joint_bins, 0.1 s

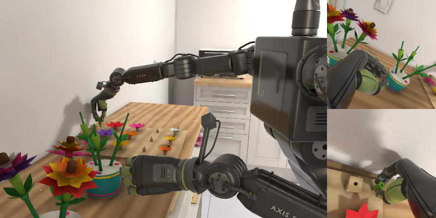R joints 77 48 -86 33 -106 46 -154, 630 -584 47, -1 0 -100, 83 -56 -1, 9, tips 15 33 124, 24 56 126, 6 58 125, -9 40 64, -21 39 58. L joints -4 45 -12 127 43 -28 69, 448 140 130, 30 -87 -40, -95 -25 -16, 11, tips 15 -34 124, 21 -60 125, 4 -60 125, -12 -60 122, -28 -62 109. Torso joints 466. Base. Camera 442 786 419, -7 -97 -23, -100 7 1

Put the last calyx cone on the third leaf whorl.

129 129 128 129 128 129 128 0 128 128 128 128 128 128 128 128 128 128 128 127 128 128 127 128 128 128 128 128 128 128 29 128 128 128 128 128 128 128 128 128 128 128 128 128 128 128 128 128 128 128
